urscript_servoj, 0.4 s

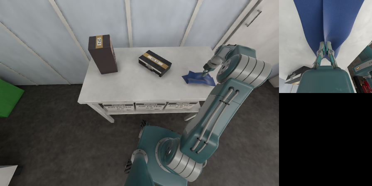R joints 12 47 71 0 64 49, 624 -124 50, -4 1 -100, -87 -48 3, 2. Base. Camera 4 177 625, 45 17 -88, 35 -94 0
servoj([0.2048, 0.8205, 1.2469, 0.0027, 1.1174, 0.8591])
rq_move(248)
set_base([0.000, 0.000, 0.0000])

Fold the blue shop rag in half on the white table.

servoj([0.2901, 0.8104, 1.2691, 0.1892, 1.1545, 0.5023])
rq_move(255)
